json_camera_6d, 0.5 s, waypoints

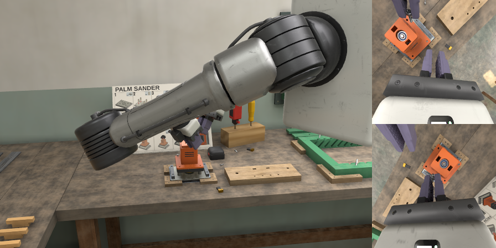R 56 20 1152, -35 93 -7, -78 -24 58, 8. L 29 60 1065, 42 67 61, 67 22 -71, 12. Base. Camera 564, -2 -95 -32
{"right": {"position": [0.056, 0.020, 1.152], "rotation": [-0.527, -0.260, -0.809, -0.775, -0.243, 0.583], "gripper": 0.008}, "left": {"position": [0.029, 0.060, 1.065], "rotation": [0.613, -0.706, 0.356, 0.668, 0.222, -0.710], "gripper": 0.012}, "base": [0.000, 0.000, 0.000]}

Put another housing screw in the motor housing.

{"right": {"position": [0.047, 0.057, 1.213], "rotation": [-0.418, 0.144, -0.897, -0.907, -0.118, 0.404], "gripper": 0.000}, "left": {"position": [0.085, 0.057, 1.023], "rotation": [0.741, -0.259, 0.620, 0.670, 0.228, -0.706], "gripper": 0.012}, "base": [0.000, 0.000, 0.000]}
